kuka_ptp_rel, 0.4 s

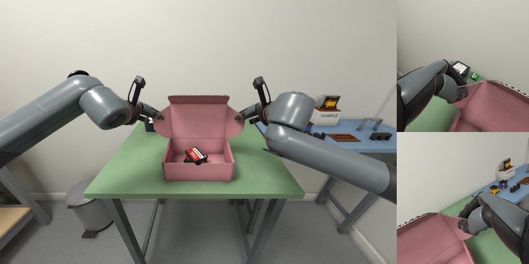R joints 55 73 -39 128 39 -72 133, 626 -144 198, 57 60 -57, 73 -69 0, 0, tips 16 39 123, 24 53 125, 6 54 124, -13 40 60. L joints 58 73 -28 111 -125 69 -69, 630 146 198, 55 -61 -57, -74 -67 0, 0, tips 16 -39 123, 24 -53 125, 6 -54 124, -13 -40 61. Torso joints 482. Base. Head 0 30. Camera 140 1 412, 87 1 -50, 1 -100 0

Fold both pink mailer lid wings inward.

R: PTP_REL {A1 7.77, A2 -9.51, A3 -11.26, A4 2.11, A5 -13.21, A6 -19.91, A7 15.42}
R: GRIP(0.5)
R: SET_index({index_x 0.0, index_y -1.3, index_z -0.1})
R: SET_middle({middle_x 0.0, middle_y 1.5, middle_z 1.2})
R: SET_ring({ring_x 0.0, ring_y 1.0, ring_z -1.9})
L: PTP_REL {A1 8.70, A2 -8.62, A3 -6.87, A4 5.66, A5 -13.64, A6 20.19, A7 17.29}
L: SET_thumb({thumb_x 1.0, thumb_y -0.1, thumb_z -0.4})
L: SET_index({index_x 0.0, index_y 0.5, index_z -1.0})
L: SET_middle({middle_x 0.0, middle_y -2.5, middle_z 0.9})
L: SET_ring({ring_x -0.1, ring_y -1.0, ring_z -3.7})
SET_torso({t1 -1.3})
